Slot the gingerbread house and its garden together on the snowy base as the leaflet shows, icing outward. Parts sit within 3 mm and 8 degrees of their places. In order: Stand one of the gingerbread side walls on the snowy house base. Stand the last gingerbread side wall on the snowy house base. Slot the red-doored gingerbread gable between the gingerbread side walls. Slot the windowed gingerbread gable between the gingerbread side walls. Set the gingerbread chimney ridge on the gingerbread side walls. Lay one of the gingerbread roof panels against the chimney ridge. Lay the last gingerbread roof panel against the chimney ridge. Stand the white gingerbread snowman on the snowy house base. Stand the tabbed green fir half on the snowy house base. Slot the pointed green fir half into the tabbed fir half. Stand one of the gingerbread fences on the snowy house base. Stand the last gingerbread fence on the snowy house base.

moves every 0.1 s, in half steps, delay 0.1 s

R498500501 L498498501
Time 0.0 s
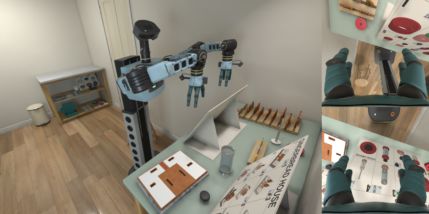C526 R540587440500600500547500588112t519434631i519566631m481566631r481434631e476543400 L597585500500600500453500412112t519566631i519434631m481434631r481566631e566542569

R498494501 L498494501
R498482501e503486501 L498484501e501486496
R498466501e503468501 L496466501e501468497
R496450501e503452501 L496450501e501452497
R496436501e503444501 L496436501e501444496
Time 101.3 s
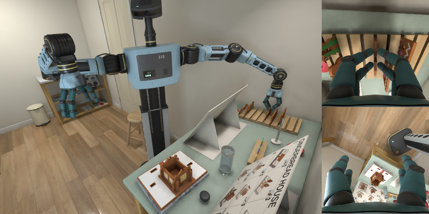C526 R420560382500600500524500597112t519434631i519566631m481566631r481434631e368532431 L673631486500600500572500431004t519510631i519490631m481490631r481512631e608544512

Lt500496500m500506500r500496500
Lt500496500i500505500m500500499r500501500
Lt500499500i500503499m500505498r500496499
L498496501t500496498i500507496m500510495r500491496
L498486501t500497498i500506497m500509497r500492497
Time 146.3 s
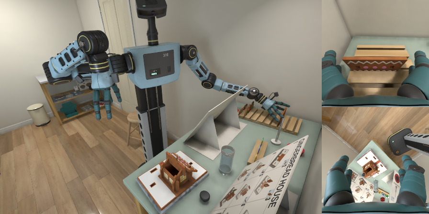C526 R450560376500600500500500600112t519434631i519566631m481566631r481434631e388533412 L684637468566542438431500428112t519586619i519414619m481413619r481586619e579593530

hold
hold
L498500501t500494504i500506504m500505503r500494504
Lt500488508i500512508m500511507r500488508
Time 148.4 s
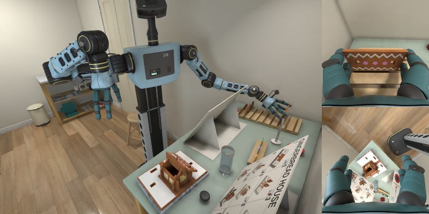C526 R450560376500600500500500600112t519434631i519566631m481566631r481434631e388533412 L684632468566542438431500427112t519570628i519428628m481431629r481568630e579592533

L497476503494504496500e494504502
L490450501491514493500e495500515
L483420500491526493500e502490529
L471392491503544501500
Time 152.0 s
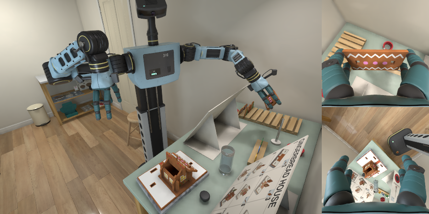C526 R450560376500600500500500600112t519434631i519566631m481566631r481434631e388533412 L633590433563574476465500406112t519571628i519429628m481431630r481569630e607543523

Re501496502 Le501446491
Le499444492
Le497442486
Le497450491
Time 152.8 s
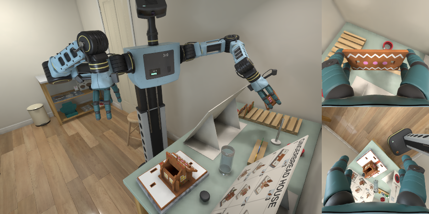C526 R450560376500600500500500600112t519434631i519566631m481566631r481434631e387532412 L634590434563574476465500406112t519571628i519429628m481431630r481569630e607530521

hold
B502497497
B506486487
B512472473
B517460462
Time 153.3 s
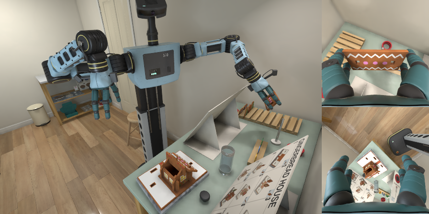C526 R445559375499600499503501600112t519434631i519566631m481566631r481434631e380532411 L631591428562574474462499407112t519571628i519429628m481431630r481569630e604530510

B520451454
B521447451
B521450452
B518457458
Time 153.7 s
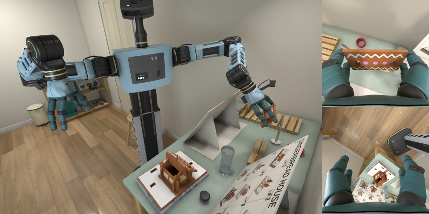C526 R411561361500600501516499599112t519434631i519566631m481566631r481434631e353532408 L602590387558574467450501414112t519571628i519429628m481431630r481569630e589530474

B514467469
B508481482
hold
hold
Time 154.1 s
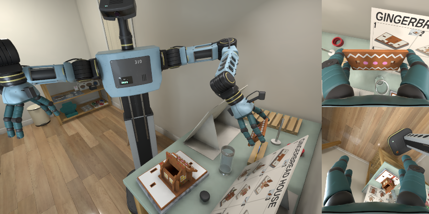C526 R391560357500600500524500597112t519434631i519566631m481566631r481434631e341532408 L584590368555574462443501418112t519571628i519429628m481431630r481569630e581530460

hold
hold
hold
Lt500494503m500505502
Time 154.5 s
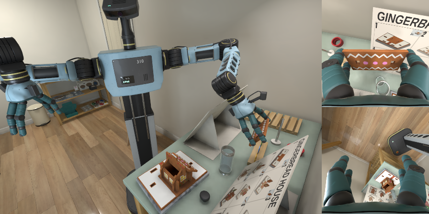C526 R394560358500600500524500597112t519434631i519566631m481566631r481434631e341532408 L586590369555574462443500418112t519571628i519429628m481431630r481569630e581530460

hold
hold
hold
hold
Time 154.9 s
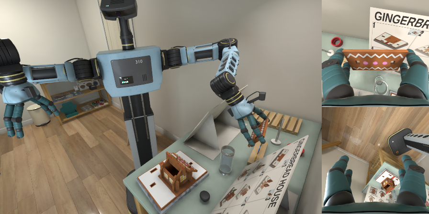C526 R393560358500600500524500597112t519434631i519566631m481566631r481434631e341532408 L585590369555574462443500418112t519571628i519429628m481431629r481569630e581530460

hold
hold
hold
L492500501
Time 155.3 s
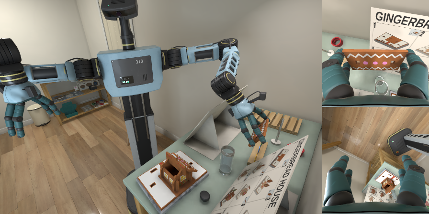C526 R393560358500600500524500597112t519434631i519566631m481566631r481434631e341532408 L585590369555574462443500418112t519571628i519429628m481431629r481569630e581530460

L478500499500498500500
L449502493501490504500
L418504485505478509500
L390508477508458516500
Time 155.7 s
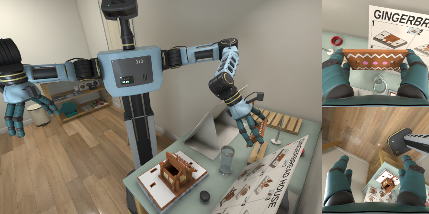C526 R393560358500600500524500597112t519434631i519566631m481566631r481434631e341532408 L581590368556575464446500416112t519571628i519429628m481431629r481569630e579529454

L369510472511442524500
L357512472512434528500e418494366
L350512473511432530500e409502375
L351510474506432530500
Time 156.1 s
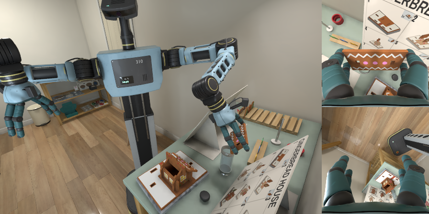C526 R393560358500600500524500597112t519434631i519566631m481566631r481434631e341532408 L559593363553584486476500403112t519571628i519428628m481431629r481569630e567528432

L353508474502434529500
L355512475499432528500
L357520474496430525500
L360532477494428519500
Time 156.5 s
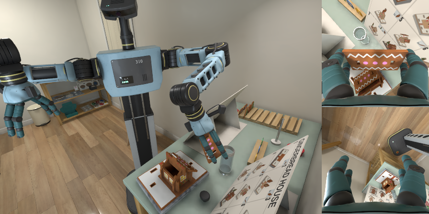C526 R393560358500600500524500597112t519434631i519566631m481566631r481434631e341532408 L534595359540591507516500401112t519571628i519428628m481431629r481569630e551532417

L364544481495432515500
L373556488496444508500
L385564494498456501500
L404568500501470496500
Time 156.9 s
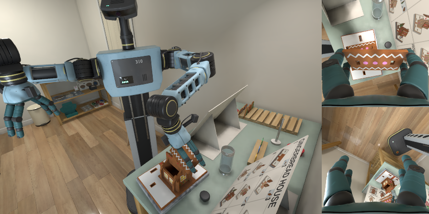C526 R393560358500600500524500597112t519434631i519566631m481566631r481434631e341532408 L511602355529594518551501414112t519571628i519428628m481431629r481569630e534539409

L425570503502482495500
L448570510502490495500
L471564513501494496500
L493552515
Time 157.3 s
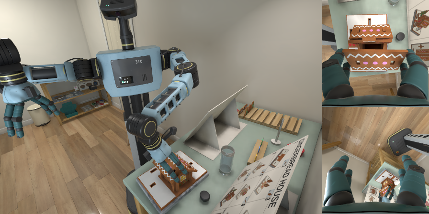C526 R393560358500600500524500597112t519434631i519566631m481566631r481434631e341532408 L498614356529593524561501421112t519571628i519428628m481431629r481569630e521547407

L506540517499498498500
L510526516
L508516510
L506506506
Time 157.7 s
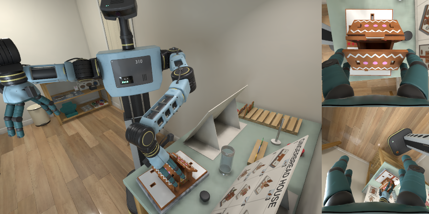C526 R393560358500600500524500597112t519434631i519566631m481566631r481434631e341532408 L498621358530592524562501422112t519571628i519428628m481431629r481569630e521550407

hold
hold
hold
hold
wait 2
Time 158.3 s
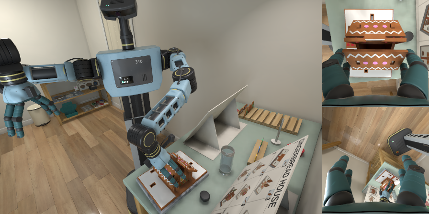C526 R393560358500600500524500597112t519434631i519566631m481566631r481434631e341532408 L499622358530592524562501422112t519571628i519428628m481431629r481569630e522550407

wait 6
L504498505
hold
hold
hold
hold
L503498503
L504498505
L506500506
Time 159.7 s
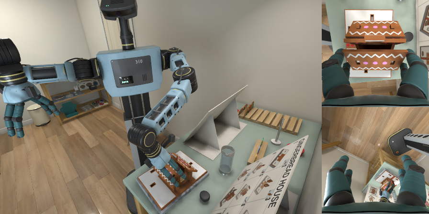C526 R393560358500600500524500597112t519434631i519566631m481566631r481434631e341532408 L499622358530592524562501422112t519571628i519428628m481431629r481569630e523550407

L506502506
L506504506
L506506506
L507508508
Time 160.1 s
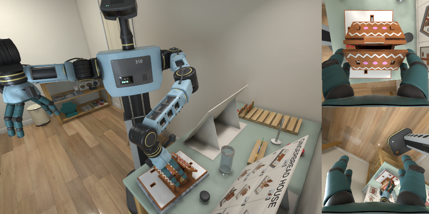C526 R393560358500600500524500597112t519434631i519566631m481566631r481434631e341532408 L500622358530592524562501421112t519571628i519428628m481431629r481569630e524550407

L508510510
hold
Lt500495502i500509504m500505501
hold
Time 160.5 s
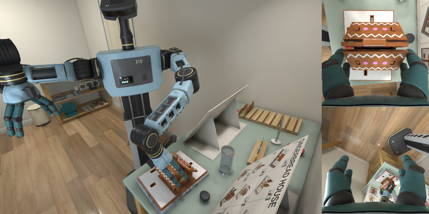C526 R393560358500600500524500597112t519434631i519566631m481566631r481434631e341532408 L501624359530592524562500422112t519571628i519428628m481431629r481569630e525550408

hold
hold
hold
hold
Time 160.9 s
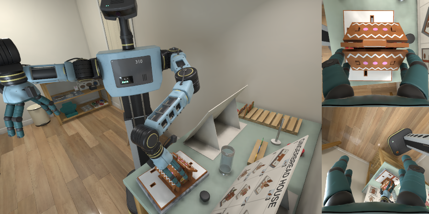C526 R393560358500600500524500597112t519434631i519566631m481566631r481434631e341532408 L501624359530592524562501422112t519571628i519428628m481431629r481569630e525550408

L504502505t500492503i500514505m500510504r500491503
L506506506t500494502i500511504m500508503r500492502
L506506506t500498501i500503502m500502501r500498501
Lt500502499i500498499m500498499r500502499
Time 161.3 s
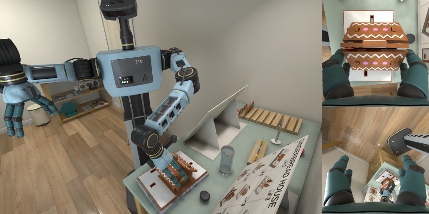C526 R393560358500600500524500597112t519434631i519566631m481566631r481434631e341532408 L501624360530592524562501422112t519571628i519429628m481431629r481568629e525551408

L504500505t500504498i500496498m500496498r500504498
Lt500505497i500495497m500494497r500505497
Lt500516490i500485490m500485491r500517490
Lt500512492i500488492
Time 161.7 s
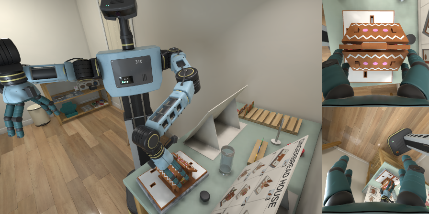C526 R393560358500600500524500597112t519434631i519566631m481566631r481434631e341532408 L501625360530592524562501422112t519575625i519424625m481427627r481573627e526551408

Lm500489493r500511492
hold
hold
L501498502t500502499
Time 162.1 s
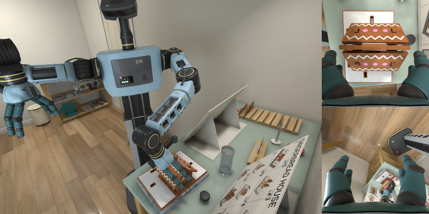C526 R393560358500600500524500597112t519434631i519566631m481566631r481434631e341532408 L501625360530592524562501422112t519585620i519413618m481414619r481584620e526551408

L494488496r500502499
L486472490498500501500
L477444478497496503500
L479420471496494506500t500494504i500507504m500506503r500493504
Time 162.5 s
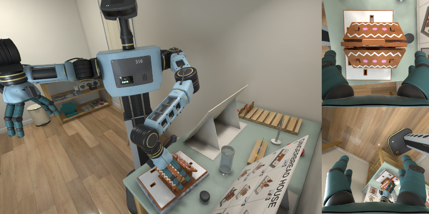C526 R393560358500600500524500597112t519434631i519566631m481566631r481434631e341532408 L499621358529593524562500422112t519587618i519413618m481414619r481586619e523549407

L517406475493496509500t500488508i500513508m500512508r500488508
L563408486489500512500m500512508r500488508
L610422504488506515500t500491505i500511507m500511507r500490506
L636438518487514517500t500485506i500512507m500514506r500486506
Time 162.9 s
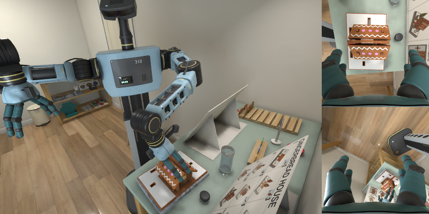C526 R392560358500600500524500597112t519434631i519566631m481566631r481434631e341532408 L506606354524595519563500422112t519575626i519425626m481425626r481575626e534541409

L649454530487522517500t500486505i500511505m500514505r500487505
L651462536490526519500i500511503m500512503r500489503
L650470540491528516500t500488501i500510501m500513501r500488501
L650476545493528515500t500487500i500513500m500513500r500487500
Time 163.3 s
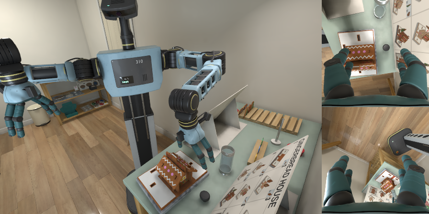C526 R393560358500600500524500597112t519434631i519566631m481566631r481434631e341532408 L531599359515598509551500414105t519560631i519438631m481440631r481561631e558536422

L649482549494526513500t500488500i500513500m500512500r500487500
L649484555495522510500t500488500i500512500m500512500r500488500e579494597
L645488563496516508500t500488500i500512500m500512500r500487500e566492597
L642490571499512504500t500488500i500513500m500512500r500487500
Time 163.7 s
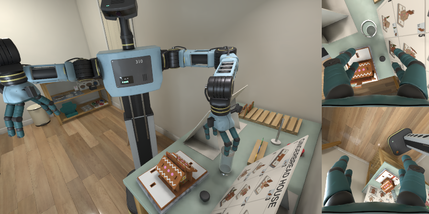C526 R393560358500600500524500597112t519434631i519566631m481566631r481434631e341532408 L555597367509599503539500408075t519544631i519453631m481455631r481546631e573535439

L633494582501508502500t500488500i500512500m500512500r500488500
L626496591500506500500t500488500i500512500m500512500r500488500
L619500602502506499500t500488500i500512500m500512500r500488500
L613502609501508497500t500488500i500512500m500512500r500488500
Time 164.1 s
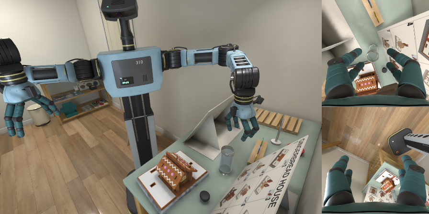C526 R393560358500600500524500597112t519434631i519566631m481566631r481434631e341533407 L577596382508600502535499406046t519529631i519466631m481468631r481532631e581536457

L608504612503510497500t500488500i500512500m500512500r500488500
L608506612502514495500t500495500i500512500m500512500r500488500
L611504609502518495500t500495500i500511500m500505500r500495500
L614502606502522495500t500497500i500505500m500505500r500495500
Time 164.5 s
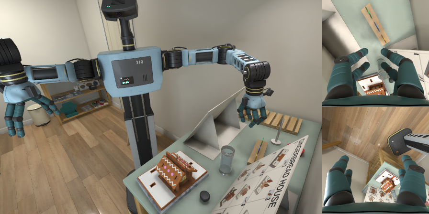C526 R393560358500600500524500597112t519434631i519566631m481566631r481434631e342533407 L596597400510599502527499404023t519519631i519480631m481481631r481519631e583538476

L617502603502526495500t500499500m500502500r500498500
L619502602502526495500t500496499i500505498m500508498r500492498
L617502603501524497500t500499500i500501500m500501500r500499500
L614502606501522497500t500496499i500505499m500505499r500496499
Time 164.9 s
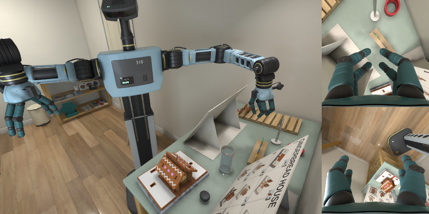C526 R393560358500600500524500597112t519434631i519566631m481566631r481434631e342533407 L616597417512599501513500401015t519515631i519484630m481486630r481514630e581540488

L611504609500516500500t500501501i500500501m500498501r500502501
L605506616501508502500
L596508621499496504500
L584512629500484506500t500501500
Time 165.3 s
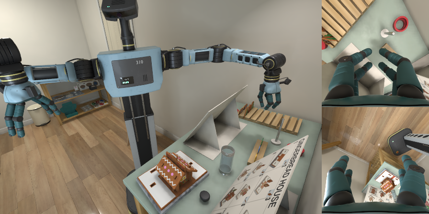C526 R393560358500600500524500597112t519434631i519566631m481566631r481434631e342533407 L634598436510599500507500400015t519516632i519485631m481484631r481516631e580540496

L568518637499470509500
L553522644500460511500
Re501500497 L536528649498450511500e486510537
L521532650496442512500e481514541
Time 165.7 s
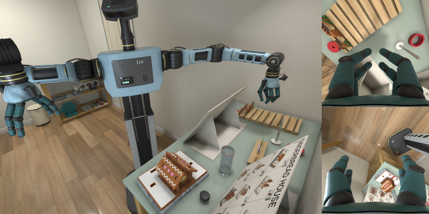C526 R393560358500600500524500597112t519434631i519566631m481566631r481434631e342533407 L644602460503600501527500404016t519516631i519484631m481484631r481516631e577541501

L505540647495438510500e477516549
L495548642496438508500e473514550
L488556627499446503500e471514551
L484560610500454500500e477514542
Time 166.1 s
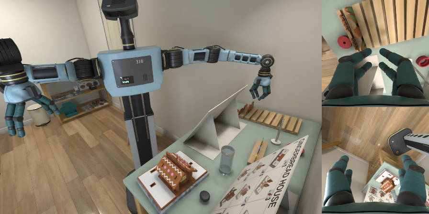C526 R393560358500600500524500597112t519434631i519566631m481566631r481434631e342532407 L644610484498600498559499419016t519516631i519484631m481484631r481516631e573543510

L484560580504466499500e479514531
L487554553503476497500e486510520
L491542529503486497500
L496528514501492497500
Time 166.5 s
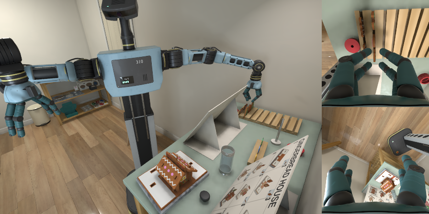C526 R393560358500600500524500597112t519434631i519566631m481566631r481434631e342532407 L642620495500600499571500430016t519516631i519484631m481484631r481516631e570545514

hold
L499504503500498500500
hold
hold
hold
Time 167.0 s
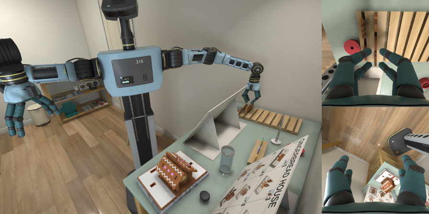C526 R393560358500600500524500597112t519434631i519566631m481566631r481434631e342532407 L642622495500600500573500431016t519516631i519484631m481484631r481516631e570545513

hold
hold
L496498499
L493498498
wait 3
